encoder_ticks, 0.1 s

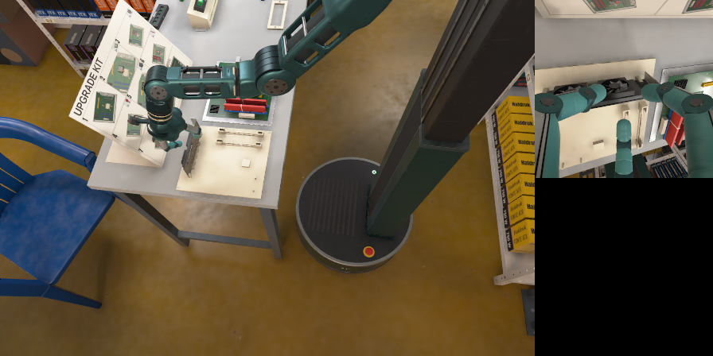R joints -14 34 64 14 -79 130, 568 108 89, -7 -29 -95, -47 -83 29, 46, tips 0 -31 153, 27 16 153, -27 16 153. Torso joints 823. Base. Camera 158 593 968, 15 -39 -91, -98 -18 -9
1889,2437,2772,2210,1148,3532,46,0,-31,153,27,16,153,-27,16,153,823,0,0,2048

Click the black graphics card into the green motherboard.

1889,2436,2765,2211,1155,3531,46,0,-32,152,27,16,153,-27,16,153,823,0,0,2048
